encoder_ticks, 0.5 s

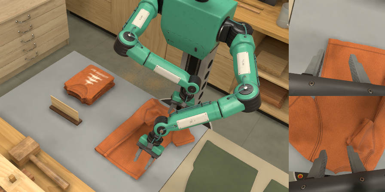R joints 87 -12 -109 94 -102 87 -99, 420 147 94, 21 -22 -95, 44 -85 29, 41. L joints 88 32 -114 82 65 -44 67, 754 182 75, 48 -9 -87, 0 -99 11, 51. Torso joints 676. Base. Camera 1434 567 1304, -60 -36 -72, -58 81 8
3042,1916,807,3121,887,3043,919,41,3048,2409,752,2979,2790,1543,2814,51,676,0,0,2048

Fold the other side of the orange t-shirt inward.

3007,1873,828,3033,866,3021,1083,41,3048,2414,750,2976,2793,1534,2806,51,676,0,0,2048
